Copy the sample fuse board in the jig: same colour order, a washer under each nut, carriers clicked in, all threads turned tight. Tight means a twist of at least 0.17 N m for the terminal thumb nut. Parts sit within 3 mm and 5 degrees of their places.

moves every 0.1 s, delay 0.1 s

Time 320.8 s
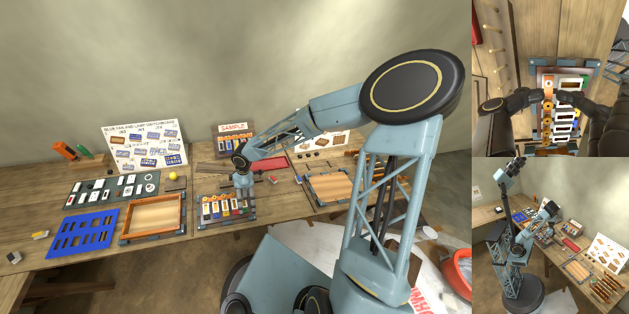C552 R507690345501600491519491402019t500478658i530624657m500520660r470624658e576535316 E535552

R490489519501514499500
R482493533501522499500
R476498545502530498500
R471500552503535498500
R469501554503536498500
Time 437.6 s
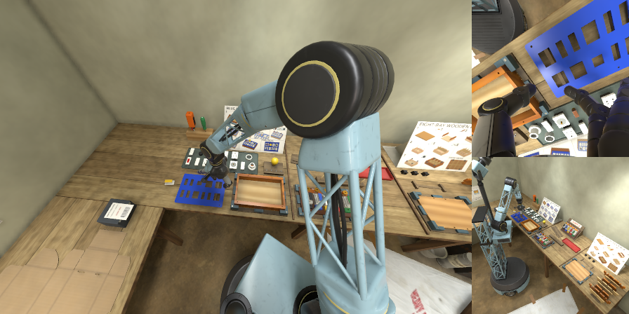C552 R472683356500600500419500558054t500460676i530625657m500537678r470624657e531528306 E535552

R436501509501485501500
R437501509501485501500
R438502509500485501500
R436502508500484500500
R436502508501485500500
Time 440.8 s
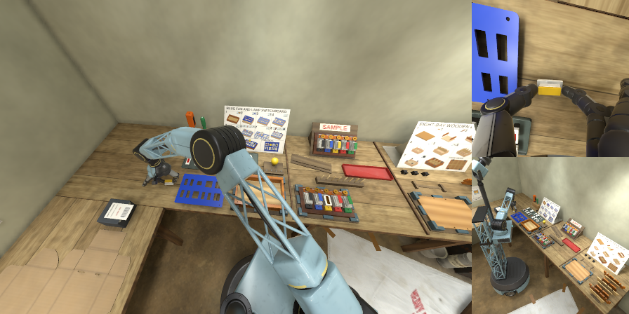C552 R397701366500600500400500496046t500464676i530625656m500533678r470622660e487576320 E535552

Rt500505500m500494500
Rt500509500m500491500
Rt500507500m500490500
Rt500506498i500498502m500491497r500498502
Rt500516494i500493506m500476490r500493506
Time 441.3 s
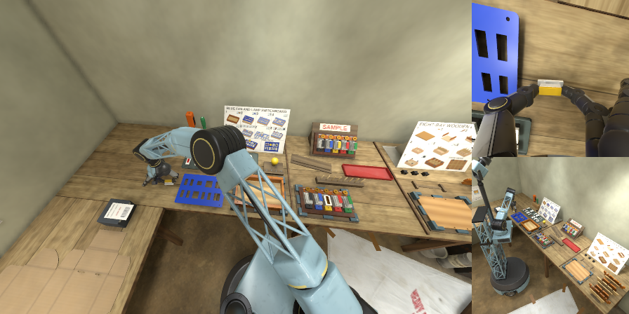C552 R397701366500600500400500496039t500468677i530625657m500530679r470624657e487576320 E535552

Rt500525490i500493506m500463483
R501499500t500526490i500492506m500463483r500492506
Rt500527490i500492506m500461482r500492506
Rt500526491i500492506m500460482r500492506
Ri500492505r500492505
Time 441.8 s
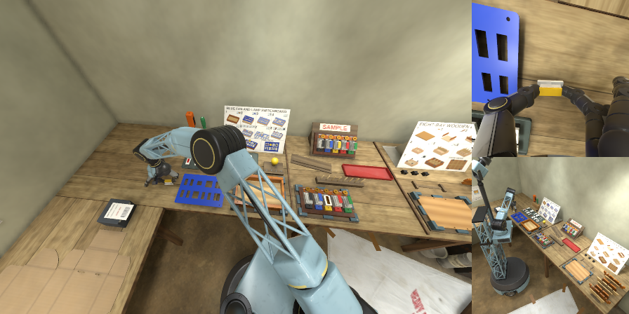C552 R397701366500600500400500496035t500470675i530615664m500529678r470615665e487576320 E535552

Ri500492505r500492505
Ri500492505r500492505
R500498500i500492505r500492505
R500490500i500492504r500493504
R500479499
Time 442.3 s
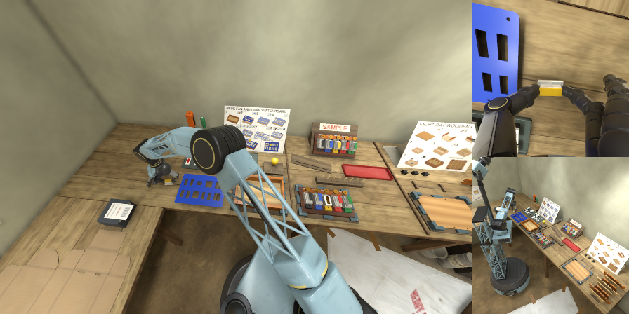C552 R397701366500600500400500496035t500470675i530603673m500529678r470603673e487576320 E535552

R503462499
R507449499500501500500t500525491i500496501r500498501
R516451499500503500500
R527461497500506500500
R542475495500509500500
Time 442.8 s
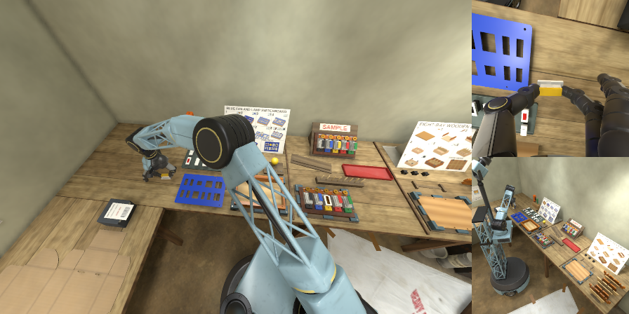C552 R400681366500600501400500498035t500470675i530595676m500529678r470598675e493563317 E535552

R554485492499512500500
R563493491499514500500
R566497492499514499500
R567499491499514499500
R567499490499515500500
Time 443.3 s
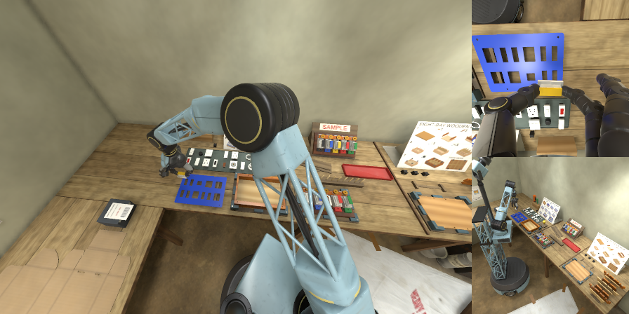C552 R432674362500600501402499522035t500470675i530594676m500529678r470597676e516538311 E535552

R568499491499515500500
R568499491499514499500
R567500491499514499500
R567500491499515499500
R567499491500515499500
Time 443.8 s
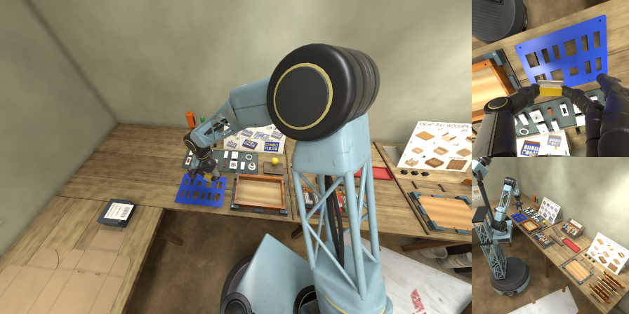C552 R468674357499600501412499548035t500470675i530594676m500529678r470597676e534524302 E535552

R566499491500514499500
R567499490499514500500
R567499491499514500500
R567499491499515499500
R566499491500515499500
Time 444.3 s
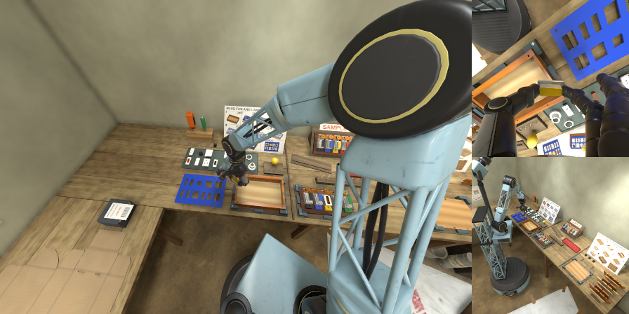C552 R501674353499600501426499567035t500470675i530594676m500529678r470597676e546517294 E535552

R567500491500514499500
R568500490499514500500
R566500490499515500500
R566499491500515499500
R566499491500514499500
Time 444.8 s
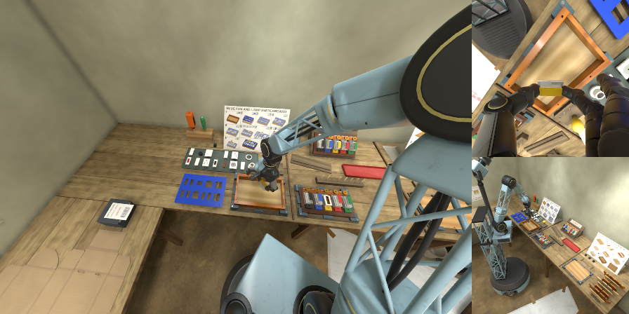C552 R537674348499600501447499585035t500470675i530594676m500529678r470597676e560511285 E535552

R567499491500514499500
R568500491500514499500
R567500490499514500500
R566500491499515500500
R567500491500515499500
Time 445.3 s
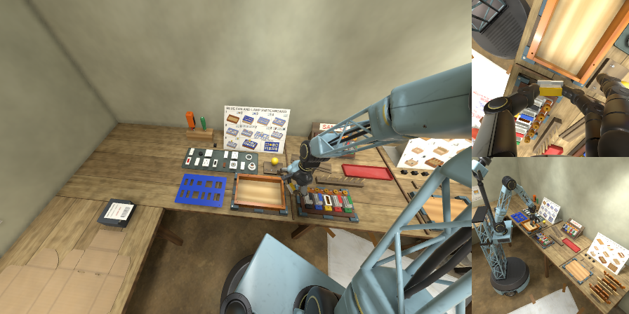C552 R573674344499600501472499596035t500470675i530594676m500529678r470597676e573510279 E535552

R566500490500514499500
R566500490500514499500
R563500492500514499500
R556502493500512499500
R542508494500509499500
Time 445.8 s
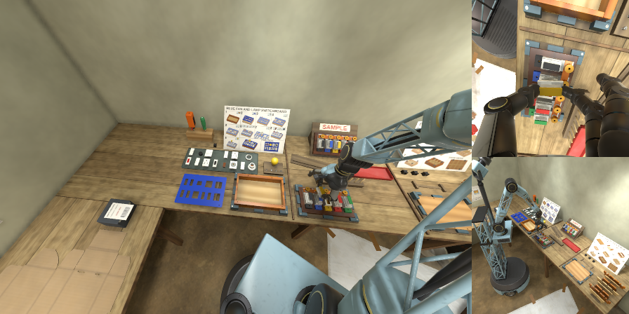C552 R611675339499600501501499600035t500470675i530594676m500529678r470597676e588512277 E535552

R528516496500506499500
R514522499500503499500
R505523500
R501516500
R500508499
